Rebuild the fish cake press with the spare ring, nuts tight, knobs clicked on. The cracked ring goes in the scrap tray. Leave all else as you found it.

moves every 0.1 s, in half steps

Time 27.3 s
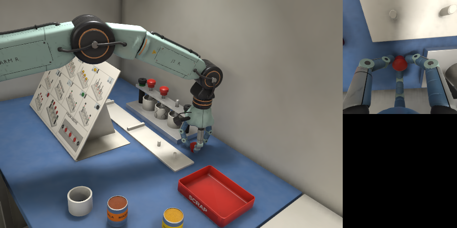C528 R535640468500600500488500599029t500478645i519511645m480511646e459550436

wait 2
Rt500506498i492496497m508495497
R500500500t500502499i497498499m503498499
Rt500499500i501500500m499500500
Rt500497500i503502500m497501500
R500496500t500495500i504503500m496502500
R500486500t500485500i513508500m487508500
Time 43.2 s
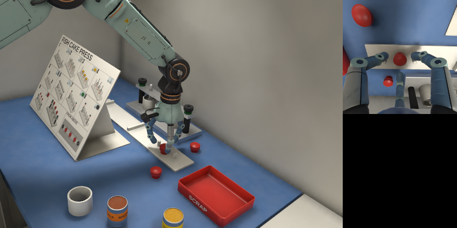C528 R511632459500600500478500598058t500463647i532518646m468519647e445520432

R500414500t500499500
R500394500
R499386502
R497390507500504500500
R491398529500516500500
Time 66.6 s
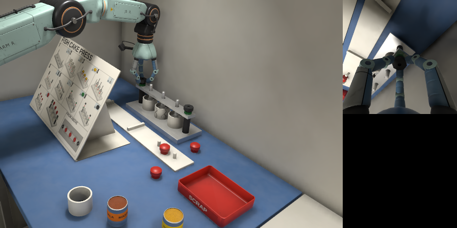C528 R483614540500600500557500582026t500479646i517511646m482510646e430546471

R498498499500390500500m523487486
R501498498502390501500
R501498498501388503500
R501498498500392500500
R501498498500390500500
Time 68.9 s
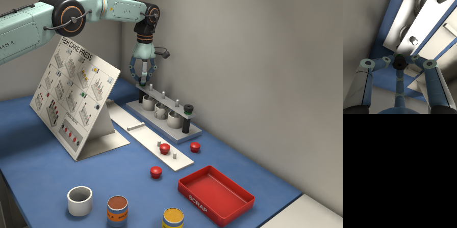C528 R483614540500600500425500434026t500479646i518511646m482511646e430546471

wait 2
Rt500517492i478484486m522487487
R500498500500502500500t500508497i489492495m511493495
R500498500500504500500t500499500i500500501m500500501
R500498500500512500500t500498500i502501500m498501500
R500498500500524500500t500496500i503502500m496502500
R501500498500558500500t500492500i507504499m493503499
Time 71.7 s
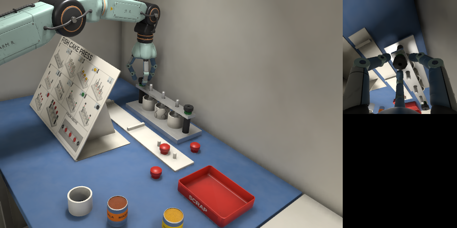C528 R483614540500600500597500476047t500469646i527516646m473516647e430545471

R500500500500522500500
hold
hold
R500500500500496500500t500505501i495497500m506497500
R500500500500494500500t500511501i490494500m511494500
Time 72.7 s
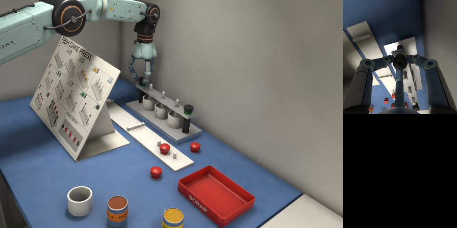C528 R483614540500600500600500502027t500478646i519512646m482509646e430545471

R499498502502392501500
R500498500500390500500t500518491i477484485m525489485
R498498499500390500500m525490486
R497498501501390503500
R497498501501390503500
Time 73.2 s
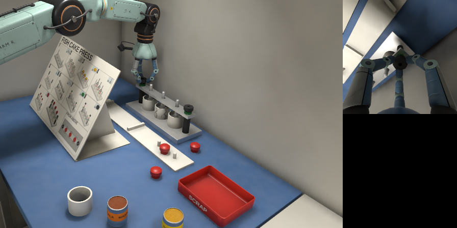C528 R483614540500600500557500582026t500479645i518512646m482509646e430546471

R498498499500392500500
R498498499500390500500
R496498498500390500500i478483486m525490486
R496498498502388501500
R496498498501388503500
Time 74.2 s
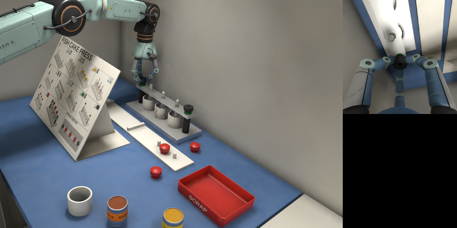C528 R483614540500600500400500499026t500479645i519511646m483510646e430545471

R499500497499390502500
R500500496499398502500
R502500496500436500500
hold
R502500496500498500500
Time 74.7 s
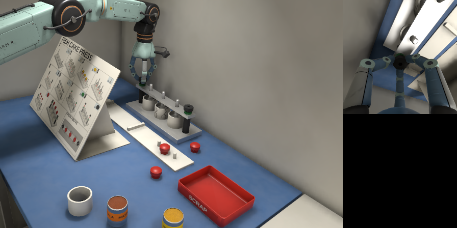C528 R483613540500600500425500434026t500479645i519511646m483510646e430546471

hold
R502500496
R502496496
R502492496t500517492m524491487
R502488496
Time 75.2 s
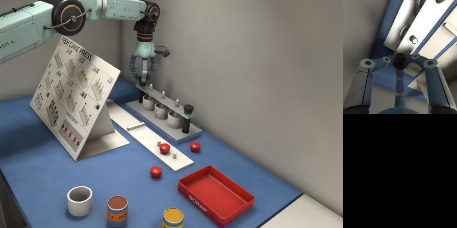C528 R483612540500600500425500434026t500479646i520510646m484510646e430545471

R502488496
hold
hold
hold
Ri474486484m521490487
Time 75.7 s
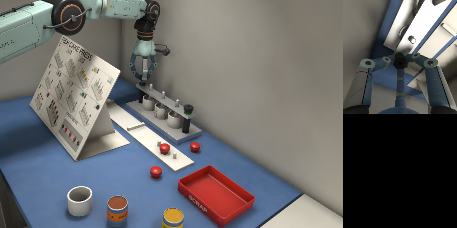C528 R483611540500600500425500434026t500479646i521509646m485511645e430545470

R500496500t500516493i475487486m519490489
R502478494500502500500t500514494i477489488m516492491
R504458484500506500500t500512495i479490489m514493493
R513456453500520500500t500511495i481491490m513494493
R524464419500532500500t500510496i482491491m512495494
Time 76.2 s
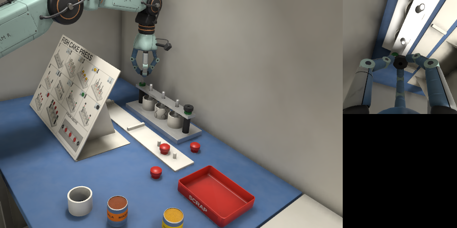C528 R485603532500600500418500443026t500479646i521510646m484511646e430536467

R530480400500540500500
R530496394500542500500t501509497i483491492m512495495
R531504392497544501500i484492492m511495495
R532506390497544501500t501509496
R534506391498544499500
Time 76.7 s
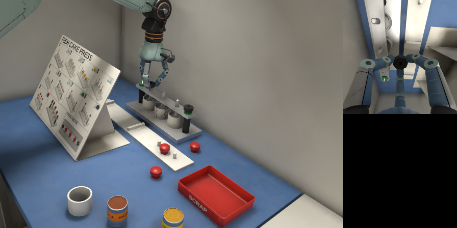C528 R494603502500600500402500481027t500479646i520511646m484510646e431516450

R531504392498544499500t501509496
R525506391500542500500m511496495
R518506386500544500500t501508497
R507508386497544501500t501508497m510495495
R497510386497544501500
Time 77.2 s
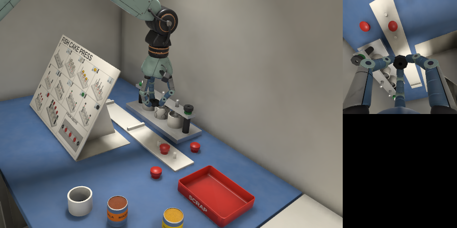C528 R499605471500600500403500523027t500478646i520511646m483510646e431505434

R486514391498542499500
R479522392498542499500
R479546409497536501500
R482574428497528501500
R490596457498518499500
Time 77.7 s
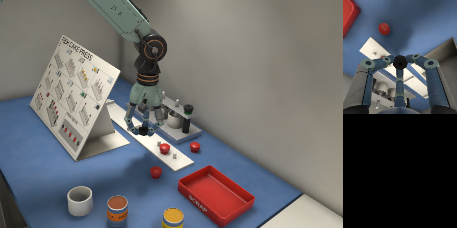C528 R494619446500600500415500553027t500478646i520511646m483510646e430500424

R497604481
R498598495500502500500
R498578499
R500552500
R500530500
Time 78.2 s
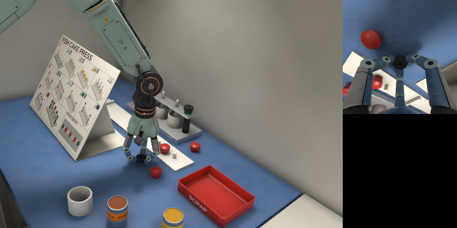C528 R494640445500600500417500555027t500478646i520511646m483510646e440510427

R500512500t501508497m510497496
hold
hold
R500502500t501506498i489494495m508497497
Rt500502499i496498498m503499499
Rt500499500i501500500m499501500
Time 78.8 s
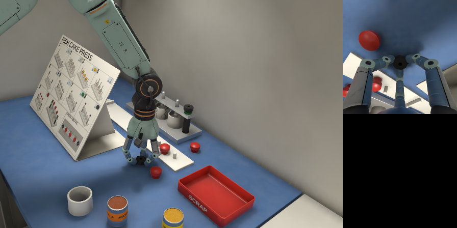C528 R493641445500600500417500555027t500478646i520511646m482510646e441511428

Rt500497500i503501500m497502500
R500496500t500495500i504502500m496503500
R500486500t500484500i513508500m485509500
R503466503500502500500t500486500i511507500m487508500
R507446509500504500500t500490500i508505500m490506500
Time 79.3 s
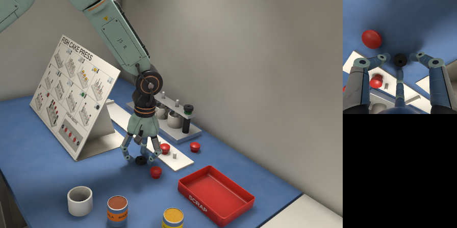C528 R494637445500600500417500556053t500465646i530517646m471517646e439509427

R522428526500514500500
R535422547500524500500
R549430565499532502500
R560440576499540502500
R563452580500542500500
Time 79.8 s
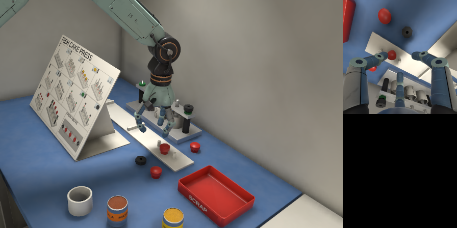C528 R504618459500600500433500574060t500462646i533519646m468519646e437509430

R564456582500542500500
R566458583500542500500
R564460582501542498500
R559468578501540498500
R554478569500536500500
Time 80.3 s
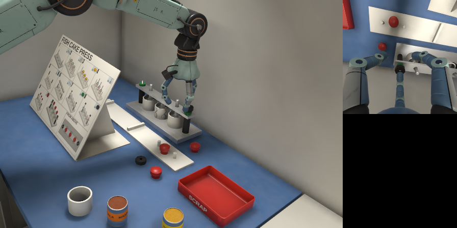C528 R520607479500600500464500593060t500462646i533519646m468519646e446527440

R542498552500526500500
R524520531501516498500
R511522515
R505510504
hold
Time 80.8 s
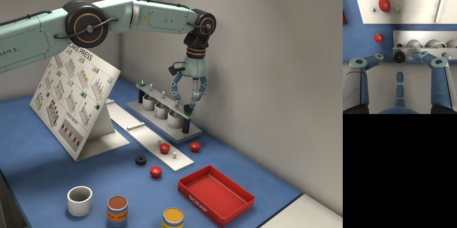C528 R527608489500600500481501598060t500462646i533519646m468519646e452544445

hold
R500502500
hold
hold
R500518500t500502500i499499500m501499500
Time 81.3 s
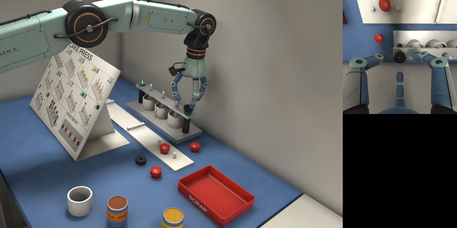C528 R527608489500600500480500598060t500462646i533519646m468519646e452544445

R500534500502502501500t500512500i490494500m510494500
R499530502
R500518500500500500500t500512500i490494500m510494500
R500510500t500511500i490494500m510494500
Rt500503499i497498499m503498499
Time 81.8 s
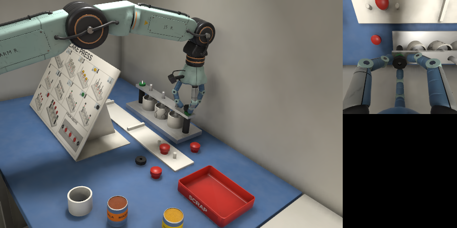C528 R527614489500600500481500598033t500476647i522512646m479513646e452545445

Rt500510496i488493494m512493494
R499500502500492500500t500516492i481489489m520488488
R499500502500452500500t500519491i477487487m524486486
R500498500500412500500t500516492i482489490m519489489
R500498500502392501500t500515493i485490492m517491491
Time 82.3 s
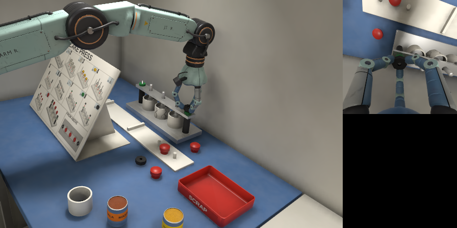C528 R527615489500600500448500586026t500478646i517511645m481510645e452545445

R500498500502390501500t500517492i483488490m520489489
R500498500502390501500t500519491i480486488m522487487
R500498500502388501500t500521489i477485485m525485484
R500498500503388499500
R500498500503394499500
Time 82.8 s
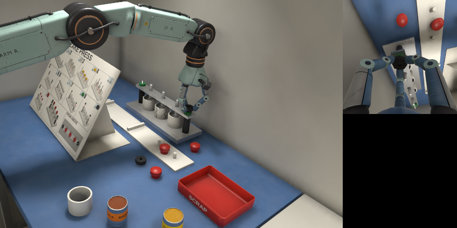C528 R527615489500600500400500497026t500479645i517511645m482511645e452545445

R499498502500436500500i478484485
R499498502500480500500
hold
R500498500500500500500
hold
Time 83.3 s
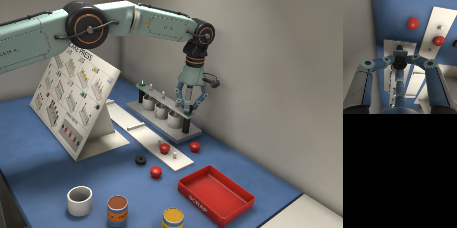C528 R527615489500600500405500468026t500479645i518511645m482511645e452545445

Rt500516493i483487490m518488490
R500498500500502500500t500505498i494495497m507496497
R500498500500504500500t500499500i501500500m499500500
R500498500500510500500t500497500i503502500m498502500
R500498500500524500500t500495500i504502500m496502500
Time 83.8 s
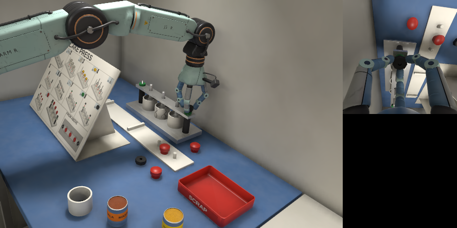C528 R527614489500600500404500472031t500477646i520512645m480512646e452544445

R500500500500558500500t500493500i506504500m494503500
R500502500500590500500t500494501i506503501m494503501
R500502500498606499500m496502501
R500500500497610501500
R500500500499610502500t500499500m499500500
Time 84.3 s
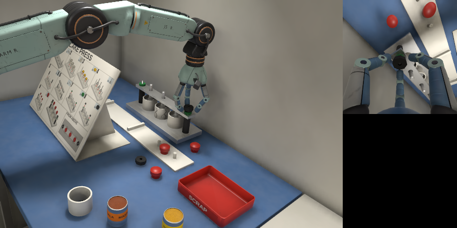C528 R527614489500600500413500550045t500470646i526515646m474515646e452545445

R500500500500612500500m499500500
R500498500498610499500
R498500499498608499500
R500502500498608499500
R500500500500608500500
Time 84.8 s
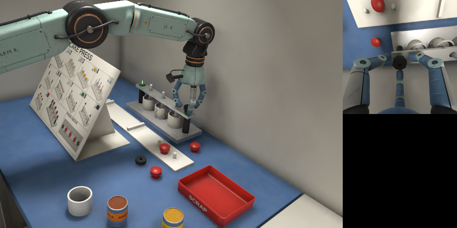C528 R527614489500600500500500600045t500469646i526515646m473515646e452544445

R500500500500610500500
R500498500500612500500
R500500500500608500500
R500500500497608501500
R500500500497610501500
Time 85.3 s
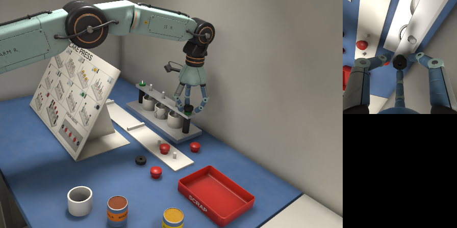C528 R527614489500600500587500550046t500469646i526515646m473515646e452545445

R500502500500610500500
R500500500501608498500
R500500500498600499500
R500500500498564499500
R500500500500522500500
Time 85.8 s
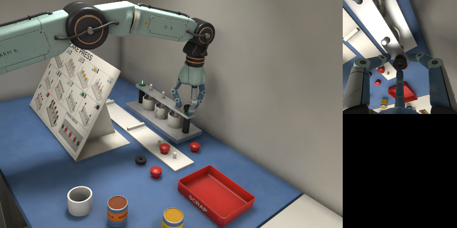C528 R527614489500600500593500463046t500469646i526515646m473515646e452545445

hold
hold
R500500500500498500500t500505500i496498500m505497500
R500500500500496500500t500511500i490495500m510494500
R500500500500488500500t500511500i490494500m510494500
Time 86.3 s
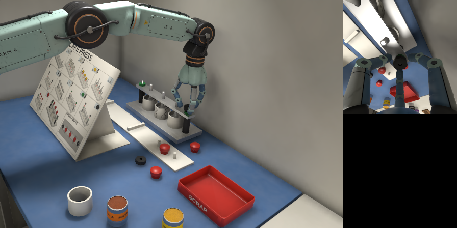C528 R527614489500600500593500462042t500471646i525515646m475514647e452544445

R500500500500476500500t500502499i497498499m504498499
R500500500500442500500t500506497i490494495m511494495
R500500500502408501500t500514493i481488489m520490489
R499500502502394501500t500519491i477485485m524487485
R499498502500392500500i478485486m523488486
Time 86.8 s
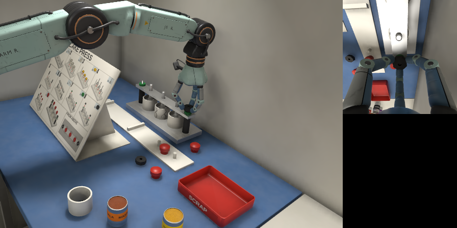C528 R527614489500600500597500526027t500479645i518512646m482510646e452545445

R497498501500392500500
R498498499502390501500
R500498500502390501500i480485487
R500498500502392501500t500517492i480484487
R497498501502392501500
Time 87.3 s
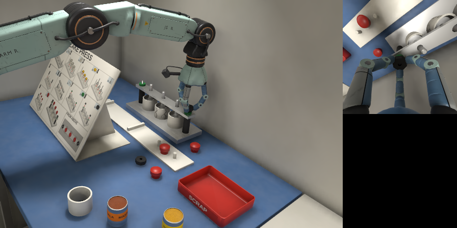C528 R527614489500600500526500596026t500479645i518512645m482510645e452545445

R498498499500390500500
R498498499500392500500
R500498500502390501500
R500498500502392501500
R498498499503390499500
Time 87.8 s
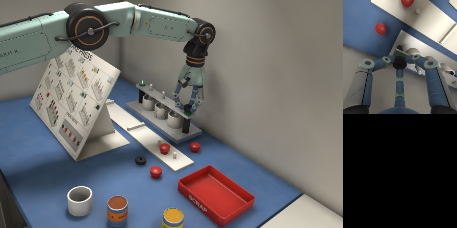C528 R527614489500600500430500571026t500479645i518512645m482510645e452545445

R500498500502390501500
R500498500500392500500
R500498500502390501500
R500498500502398501500
R500498500500438500500
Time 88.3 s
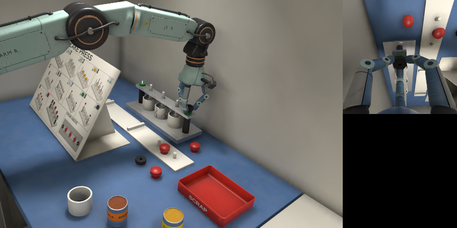C528 R527614489500600500403500478026t500479645i519511645m483511645e452545445

R500498500500478500500
Ri479484487m520487488
hold
Rt500513494i484487490m516490491
Rt500505498i494495497m506497497
R500498500500504500500t500499500i501501500m499501500
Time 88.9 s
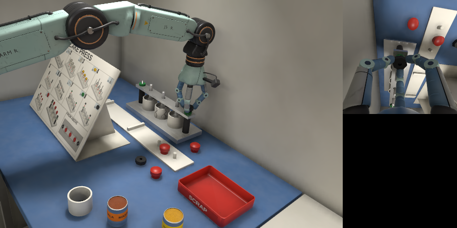C528 R527614489500600500405500469028t500478645i520512646m482511646e452545445

R498498499500510500500t500497500i502502500m497502500
R498500499500522500500t500495500i504502500m496502500
R498500499500558500500t500492500i506503500m492503500
R500500500500592500500t500493501
R500500500500606500500t500496501m495502501
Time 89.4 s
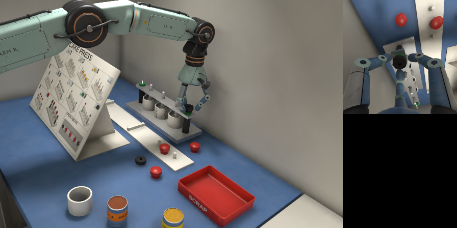C528 R527614489500600500402500521044t500470646i526515646m474515646e452544445

R500500500497610501500
R500500500497608501500
R500502500498610499500
R500500500500608500500
R500500500500610500500
